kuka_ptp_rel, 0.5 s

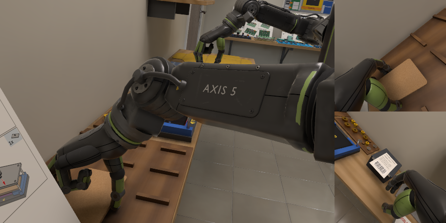R joints 131 97 -120 127 82 -66 18, 382 -365 113, -1 0 -100, 97 25 -1, 30, tips 15 24 125, 24 69 126, 6 69 126, -10 40 66, -21 39 59. L joints 94 71 -105 109 59 -51 50, 503 338 20, 0 1 -100, -100 1 0, 72, tips 15 -4 125, 24 -91 125, 6 -90 125, -10 -40 61, -21 -39 55. Torso joints 334. Base. Camera 330 717 327, 15 -92 -35, -98 -20 10

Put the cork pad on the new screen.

R: PTP_REL {A1 -2.62, A2 -1.70, A3 -1.36, A4 -7.88, A5 -0.97, A6 5.82, A7 -2.79}
R: GRIP(48.0)
R: SET_thumb({thumb_x -0.2, thumb_y -8.4, thumb_z 0.0})
R: SET_index({index_x 0.0, index_y 9.0, index_z 0.0})
R: SET_middle({middle_x 0.0, middle_y 8.3, middle_z 0.0})
L: PTP_REL {A1 1.52, A2 -1.14, A3 1.66, A4 2.84, A5 0.39, A6 -4.22, A7 2.39}
L: GRIP(56.7)
L: SET_middle({middle_x 0.1, middle_y -1.0, middle_z 0.6})
L: SET_ring({ring_x 0.1, ring_y -0.3, ring_z -3.4})
L: SET_little({little_x -0.7, little_y -0.3, little_z -2.3})
